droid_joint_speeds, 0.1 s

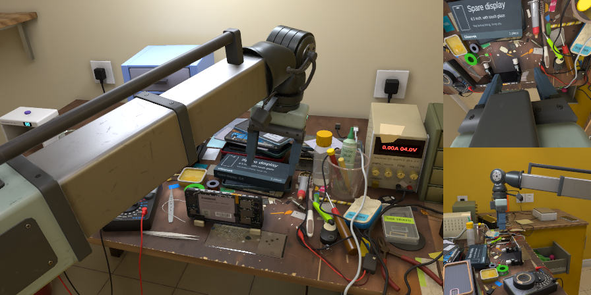R joints -65 97 139 139 7 -100 -23, 350 699 130, -13 1 -99, 99 -2 -13, 70. Camera 464 88 512, -29 83 -49, 95 29 -6

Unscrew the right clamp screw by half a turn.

[-0.07, 0.12, -0.015, -0.015, -0.24, 0.03, 0.04, 0.00]
